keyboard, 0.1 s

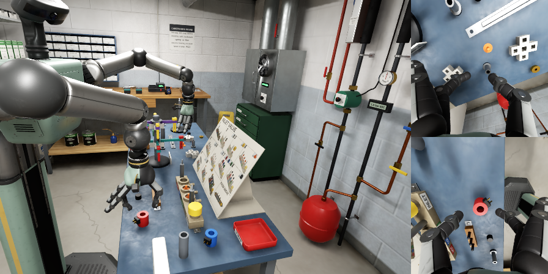R -184 477 635, 1 100 0, -98 1 -19, 61, tips 0 -41 144, 23 100 131, 0 38 146, -23 102 129. L -87 436 1320, 0 100 -1, 31 1 95, 32, tips 0 26 145, 23 -100 131, 0 -24 147, -23 -100 131. Base. Camera 564, 2 35 94, 100 -5 0

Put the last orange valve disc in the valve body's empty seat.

L> a6 f16 w8
